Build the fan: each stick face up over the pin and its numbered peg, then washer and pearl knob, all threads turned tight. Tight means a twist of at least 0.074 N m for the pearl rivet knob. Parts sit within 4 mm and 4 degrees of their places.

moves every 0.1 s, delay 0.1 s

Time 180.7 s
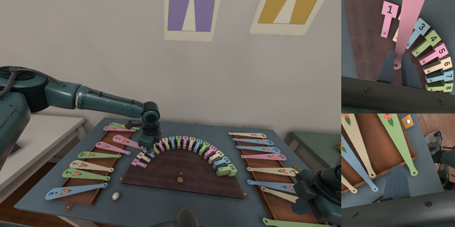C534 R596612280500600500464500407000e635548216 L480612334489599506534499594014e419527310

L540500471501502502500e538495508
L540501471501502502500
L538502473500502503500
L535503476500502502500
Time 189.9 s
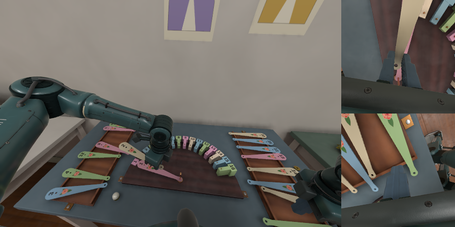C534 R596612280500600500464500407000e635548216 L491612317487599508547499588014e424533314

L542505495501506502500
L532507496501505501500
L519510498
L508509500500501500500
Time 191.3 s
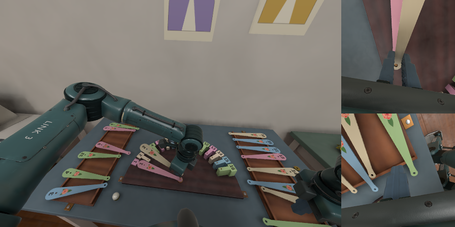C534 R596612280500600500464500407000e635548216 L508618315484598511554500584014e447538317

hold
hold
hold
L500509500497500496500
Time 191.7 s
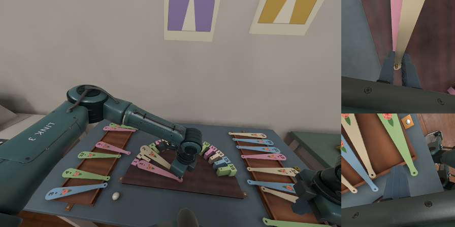C534 R596612280500600500464500407000e635548216 L508621315484598511554499584014e447539317

L500518500495500491500
L500521501494500490500
L500518501495500492500
L500512500497500495500
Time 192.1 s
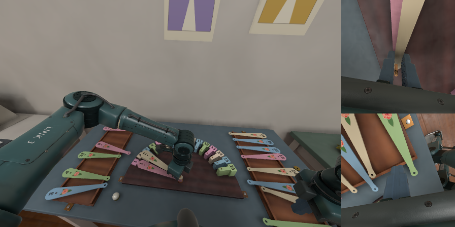C534 R596612280500600500464500407000e635548216 L508627315495600504554499584014e442545317

L500507500498500497500
L500503500499500498500
hold
hold
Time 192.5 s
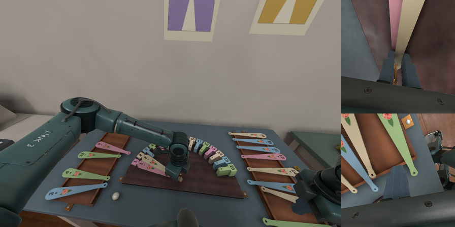C534 R596612280500600500464500407000e635548216 L508631315500600501554499584014e438548317

L500500500500500500510
hold
hold
hold
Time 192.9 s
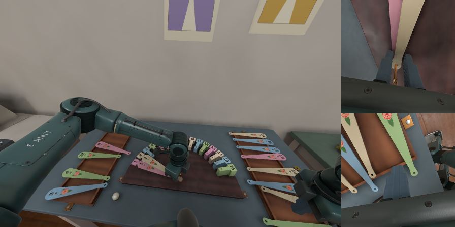C534 R596612280500600500464500407000e635548216 L508631315501600501554499584024e438548317

L500495500
L500485500
Re500500500 L498473500e496481500
L496462500500499500500
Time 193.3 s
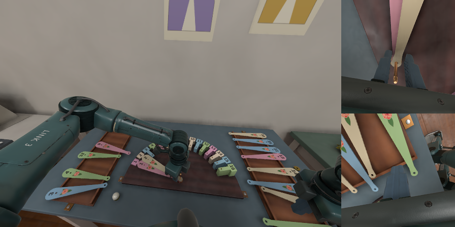C534 R596612280500600500464500407000e635548216 L508628315501600501554499584024e437547317

L485463499501496501500
L468475499504492501500
L456487499505489500500
L451494499505488500500e455490485
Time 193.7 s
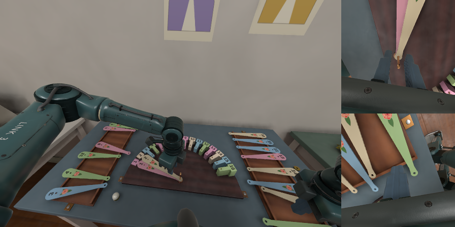C534 R596612280500600500464500407000e635548216 L500613314500600504549497587024e429537315

L450498499506488501500e456492482
L451500499506488500500e455497478
L451501499506488500500e453500474
L451500499506487500500e455502470
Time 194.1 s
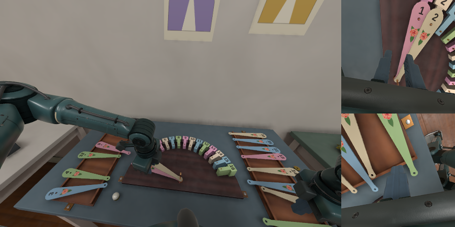C534 R596612280500600500464500407000e635548216 L479612314499599512532489594024e408534307

L451500499506487500500e455504465
L451500498505488499500e455507458
L450500498505488499500e457510452
L450500499506488499500e460512446
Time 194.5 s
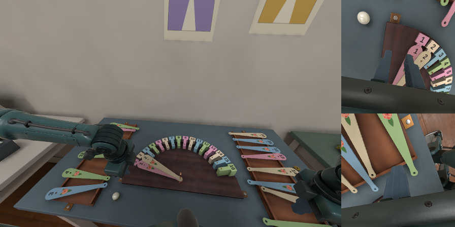C534 R596612280500600500464500407000e635548216 L457611313498598521513480597024e387536291

L452504499506488498500e467518443
L453509499506488498500e472520441
L459516499505490499500
L471525499504493499500
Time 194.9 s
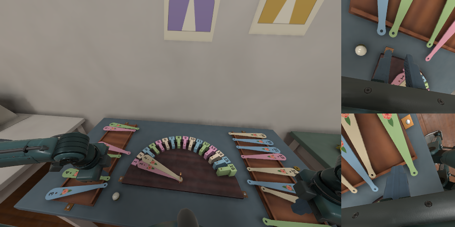C534 R596612280500600500464500407000e635548216 L435614313496596529494471595024e372543265

R500500500 L483527500502496499500
L493521501
L499513500
L501505500
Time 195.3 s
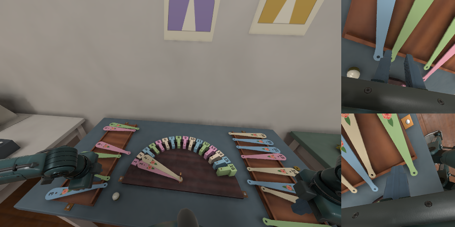C534 R596612280500600500464500407000e635548216 L426624312495595532487468594024e369547257

hold
hold
L500507500500500500476
L500514500
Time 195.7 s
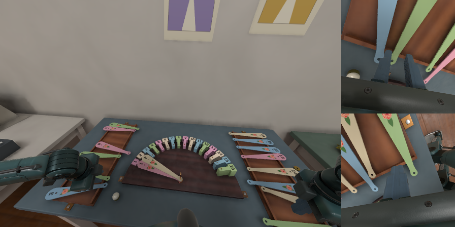C534 R596612280500600500464500407000e635548216 L427625312495595532487468594024e369547258

L500513500
L500509500
L500504501
L500501502
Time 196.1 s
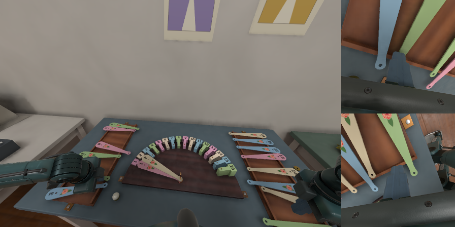C534 R596612280500600500464500407000e635548216 L427630312495595532487468594000e370547261

L499500504
L499499506
L500497504
L500495500499500500500
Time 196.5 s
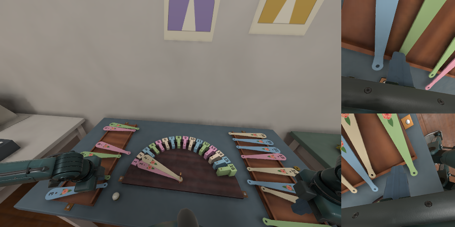C534 R596612280500600500464500407000e635548216 L426630314495595532487468594000e370547262

L502496493494500500500
L504498487489500499500
L504499486487500498500
L504499486486500497500
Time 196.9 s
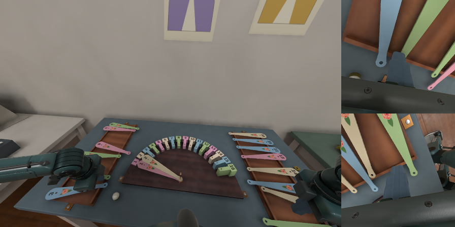C534 R596612280500600500464500407000e635548216 L427629311496597523487476596000e370547262

L503498488485500497500
L503498492487500498500
L502499496492500499500
hold
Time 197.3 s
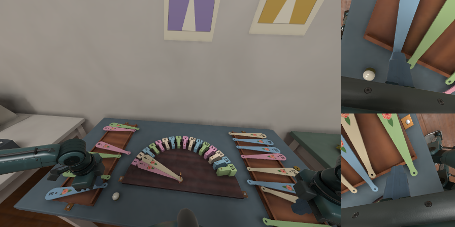C534 R596612280500600500464500407000e635548216 L429628306500600503486497599000e371546265

hold
L500501500500500500524
hold
L500502500
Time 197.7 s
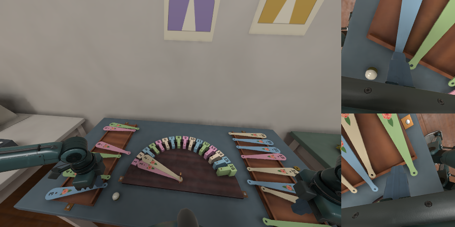C534 R596612280500600500464500407000e635548216 L429628306500600500486500599001e372546266

L500502500
L500502500
L500502500
L499503500
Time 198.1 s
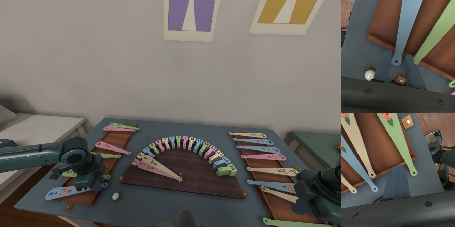C534 R596612280500600500464500407000e635548216 L429629306500600500486500599024e372546266

L499505500
L500505500
L501504500
hold
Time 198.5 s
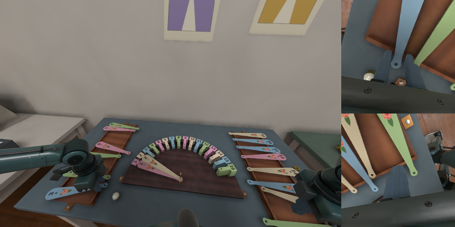C534 R596612280500600500464500407000e635548216 L429631306500600500486500599024e372546267

L500501500
hold
hold
L500500500500500500476
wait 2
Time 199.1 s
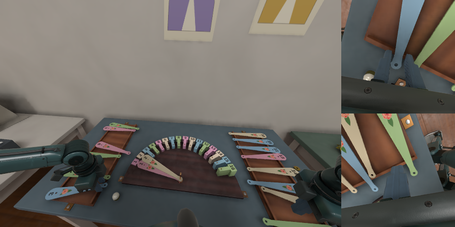C534 R596612280500600500464500407000e635548216 L429631306500600500486500599019e372546267

hold
hold
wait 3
L500495500
L500485500
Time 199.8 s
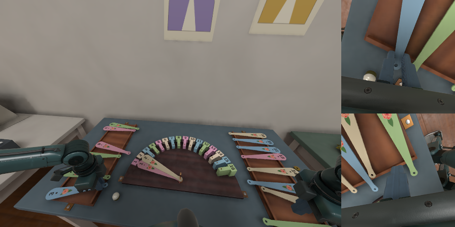C534 R596612280500600500464500407000e635548216 L429631306500600500486500599014e372546267

L505472501500502500500
L514461501501505501500
L529462503501509502500
L544473505501514503500
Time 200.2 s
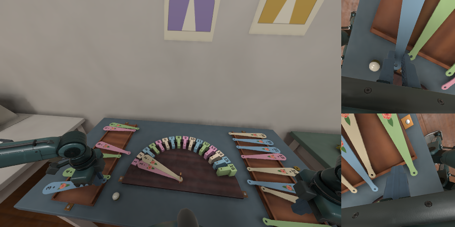C534 R596612280500600500464500407000e635548216 L432620306500600501490499599014e372545266

L554485507502517503500
L558494507502518503500
L559499506502519504500
L560500506502519504500
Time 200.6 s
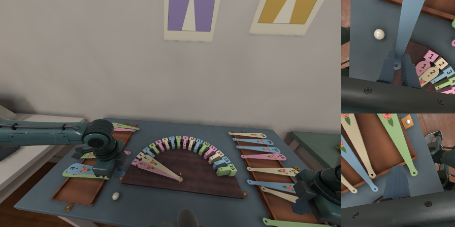C534 R596612280500600500464500407000e635548216 L454612309495600504514497599014e386540290

L560500507501519503500
L559500507501519503500
L559500506501518504500e565497529
L558501506501518504500e567497521
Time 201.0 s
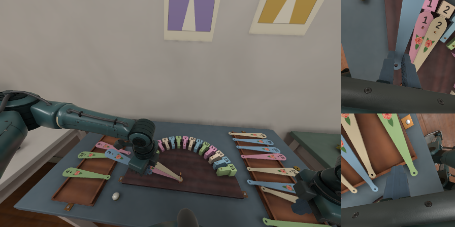C534 R596612280500600500464500407000e635548216 L480612312491599508542496590014e413539310

Re500499500 L553502506501517504500e559500513
L544504505500514503500e550504507
Re500498500 L532507503500510502500
L518511502500506501500
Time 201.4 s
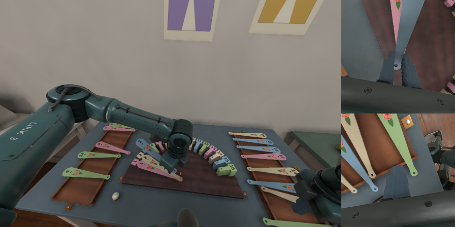C534 R596612280500600500464500407000e635548216 L503612315486598512563500577014e439539317

L508509502
L502505501500501500500
hold
hold
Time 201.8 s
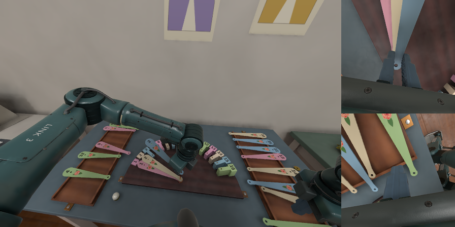C534 R596612280500600500464500407000e635548216 L509616315486598513568500573014e445541317

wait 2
L499501500
L499502500
L499505500
L500508500
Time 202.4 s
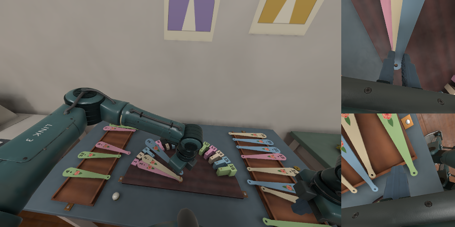C534 R596612280500600500464500407000e635548216 L508617315486598513568500573014e445541317

L500509500
L501508499
L501505499
hold
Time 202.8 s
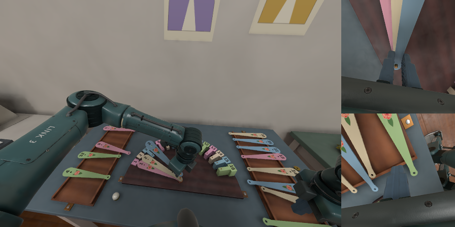C534 R596612280500600500464500407000e635548216 L508620315486598513568500573014e446543317

hold
hold
hold
L500509500497500496500
L499517500494500493500
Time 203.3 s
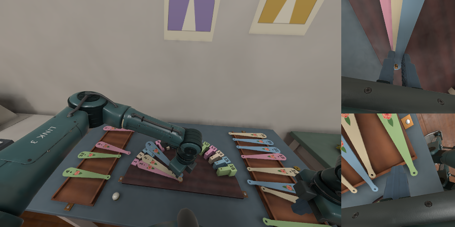C534 R596612280500600500464500407000e635548216 L508621315486598512568500573014e446544317

L499519501494500492500
L500516501495500493500
L500511500496500496500
L500507500497500497500
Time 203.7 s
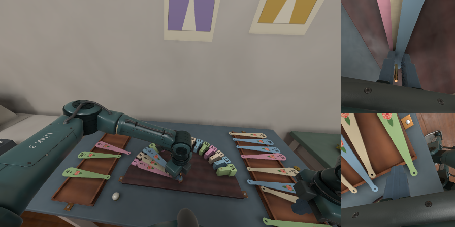C534 R596612280500600500464500407000e635548216 L508629315497600503568499573014e439550317

hold
hold
L500500500
hold
L500500500500500500511
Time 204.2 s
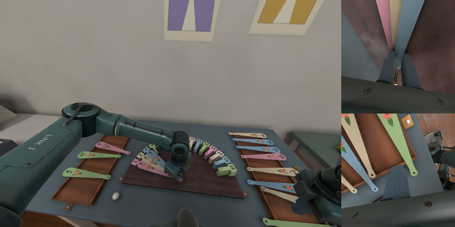C534 R596612280500600500464500407000e635548216 L508630315499600502568500573014e437552317

hold
hold
hold
L500498500
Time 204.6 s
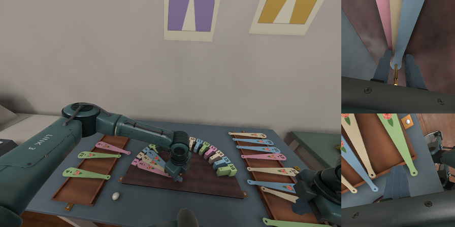C534 R596612280500600500464500407000e635548216 L508630315499600502568500573025e437552317

L500489500
L499478500
L495467500500499501500
Re500500500 L489461500500498500500e486476499
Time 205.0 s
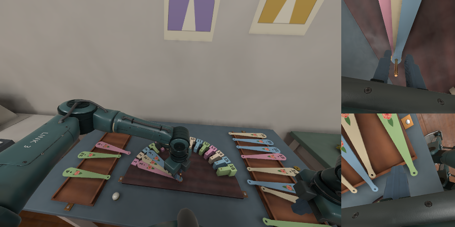C534 R596612280500600500464500407000e635548216 L508623315499600502568500574025e436549317

L473470500500494500500e472479495
L457484500500491500500e458488490
L450494500500490500500
L449498500500489500500
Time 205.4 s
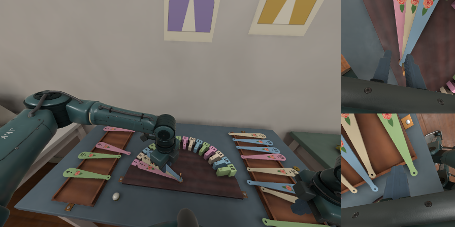C534 R596613280500600500464500407000e635548216 L494613315499600502560499580025e424542314

L449500500499489500500
L449500500499489500500
L449500500500489500500
L449500500500489500500e458497465
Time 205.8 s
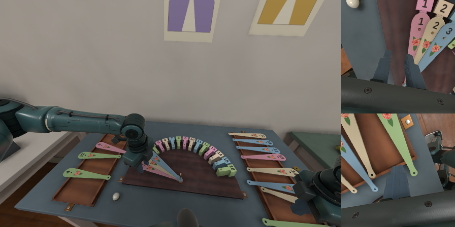C534 R596613280500600500464500407000e635548216 L471613315500600501545499589025e401542304

L449500500500489500500
L450500500500489501500
L449503500499489501500
L450506500499489500500
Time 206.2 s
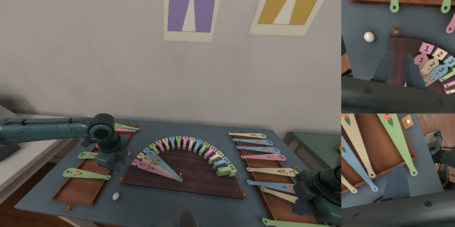C534 R596613280500600500464500407000e635548216 L448612315500600501529499596025e383542287

L454514500500490500500
L461524501500492500500
L476533501500495500500
L490536500
